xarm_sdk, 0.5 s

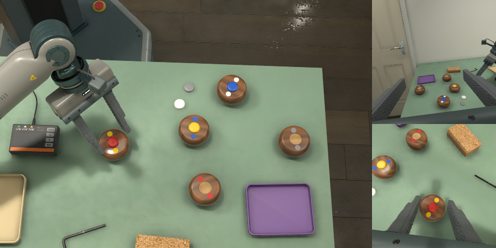R 542 -188 74, 46 -1 -89, -1 -100 0, 60. L 494 271 280, 68 -72 -15, -72 -69 4, 128. Camera 907 -350 1130, -25 26 -93, 69 73 2
right.set_servo_cartesian([542.2, -187.9, 74.2, 179.9, -27.4, -0.7])
right.set_gripper_position(398)
left.set_servo_cartesian([493.5, 271.3, 279.7, 163.4, -81.0, -29.8])
left.set_gripper_position(850)

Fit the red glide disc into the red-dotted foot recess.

right.set_servo_cartesian([543.6, -187.0, 57.2, 179.9, -27.4, -0.2])
right.set_gripper_position(199)
left.set_servo_cartesian([493.6, 271.4, 279.7, 163.8, -81.0, -30.1])
